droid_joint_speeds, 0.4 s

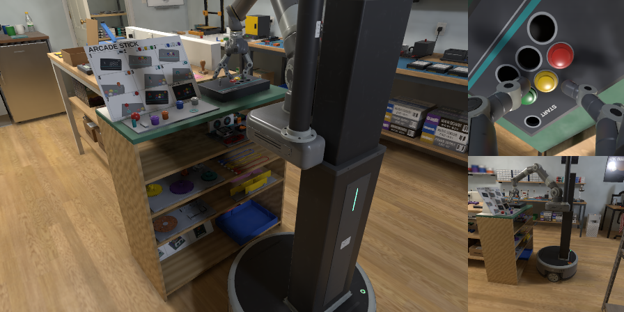R joints 20 41 6 76 -25 75 -84, 684 -185 951, 0 0 -100, 65 76 0, 41, tips 0 -33 176, 30 106 170, 0 31 178, -30 106 171. Torso joints 718. Base. Camera -544 697 1335, 72 -50 -49, -58 -82 -2

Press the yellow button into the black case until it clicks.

[0.01, -0.03, 0.00, 0.01, 0.00, 0.02, -0.03, 0.72, 0.000, 0.000, 0.000, 0.000, 0.022, -0.019, 0.000, 0.000, 0.000, 0.000, 0.021, -0.018, 0.000, 0.000, 0.000, 0.000]
